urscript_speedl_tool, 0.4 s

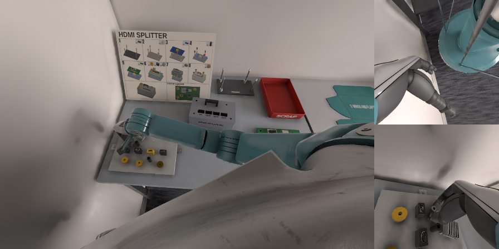R -242 555 272, -9 99 -11, -78 0 62, 8, tips 15 30 125, 15 64 126, 6 43 74. L -203 834 -239, 31 70 -64, 28 -71 -65, 96, tips 15 12 123, 21 -106 124, 4 -106 125. Base. Head -26 57. Camera 1430, 0 84 54, 100 0 0

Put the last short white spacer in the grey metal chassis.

speedl(in_tool([0.000, 0.000, 0.000, 0.00, 0.00, 0.00]), a=5) # right
rq_move(255) # right
set_thumb([0.000, 0.011, 0.000]) # right
set_index([0.003, -0.012, 0.000]) # right
set_middle([0.000, 0.000, 0.000]) # right
speedl(in_tool([0.000, 0.000, 0.000, 0.00, 0.00, 0.00]), a=5) # left
rq_move(0) # left
set_thumb([0.000, 0.000, 0.000]) # left
set_index([0.000, 0.000, 0.000]) # left
set_middle([0.000, 0.000, 0.000]) # left
set_base([0.000, 0.000, 0.000])
set_head([0.00, 0.00])
